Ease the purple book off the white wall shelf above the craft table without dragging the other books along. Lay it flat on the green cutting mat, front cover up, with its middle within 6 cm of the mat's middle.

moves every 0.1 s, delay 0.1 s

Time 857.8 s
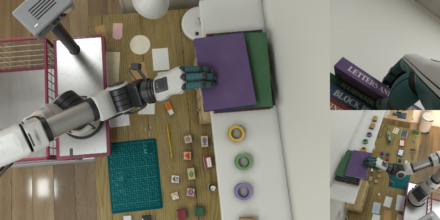C581 R529692301595527513527404503016t515532624i521563625m504563625r488562622e392677249

R499491501
R498487501
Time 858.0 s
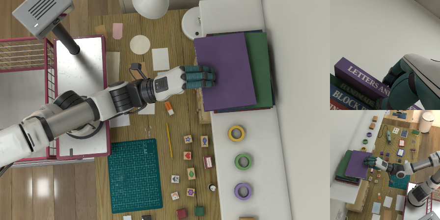C581 R529690301595527513527404503015t515532624i521562625m504563625r488562622e392678249

R497483501
R497479501
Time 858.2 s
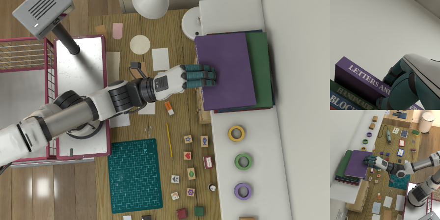C581 R529687301595528513527404503015t516533624i521563626m504563625r488562622e390678249

R496475501
R494474501t502530487i499479492m501491496r500494498
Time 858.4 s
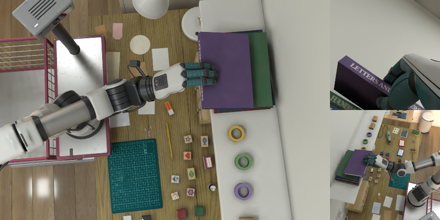C581 R529683301595528513528404503014t517534624i521563626m503563625r488561622e388678250

R493474500
R493478501e493503499
